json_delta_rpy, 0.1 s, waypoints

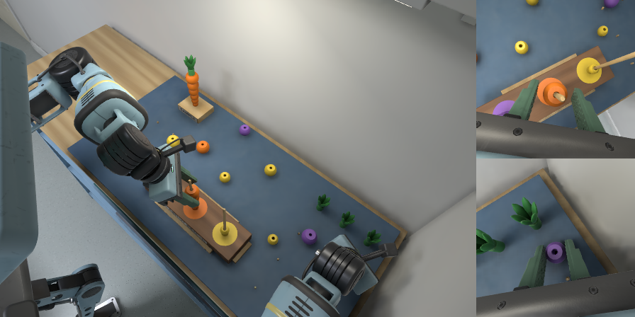R 813 -303 29, 60 1 -80, 1 -100 0, 29. L 525 -11 132, 44 -16 -88, -33 -95 1, 49. Base. Camera 449 -342 774, 27 47 -84, 88 -47 3

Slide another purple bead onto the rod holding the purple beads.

{"right": {"position": {"x": 0.1, "y": 0.1, "z": 0.1}, "rotation": {"roll": -0.2, "pitch": 0.2, "yaw": 0.8}, "grip": 0.24}, "left": {"position": {"x": -0.1, "y": 0.0, "z": 1.0}, "rotation": {"roll": 0.1, "pitch": 0.3, "yaw": 0.1}, "grip": 0.49}, "base": {"forward": 0.3, "left": 0.5, "turn_left": 0.0}}
